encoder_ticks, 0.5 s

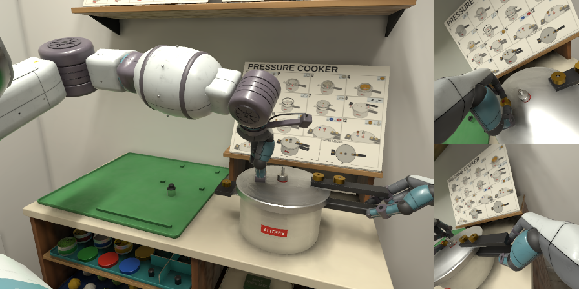R joints 98 61 -53 81 126 -59 8, 829 -327 108, -20 80 -57, 97 25 1, 11, tips 25 36 154, 24 79 154, 9 55 78. L joints 145 18 -99 102 70 -96 107, 758 -69 144, 3 3 -100, -90 -42 -4, 8, tips 27 -39 133, 26 -77 135, 9 -56 78. Torso joints 289. Base. Camera 137 -352 455, 79 52 -32, 56 -83 1
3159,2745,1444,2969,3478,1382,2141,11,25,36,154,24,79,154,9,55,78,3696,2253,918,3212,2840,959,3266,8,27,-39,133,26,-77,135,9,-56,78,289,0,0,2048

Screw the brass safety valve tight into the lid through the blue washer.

3159,2745,1443,2969,3477,1381,2143,0,29,67,143,28,52,144,9,55,78,3691,2278,924,3234,2817,1012,3184,0,25,-55,126,29,-59,126,9,-56,78,289,0,0,2048
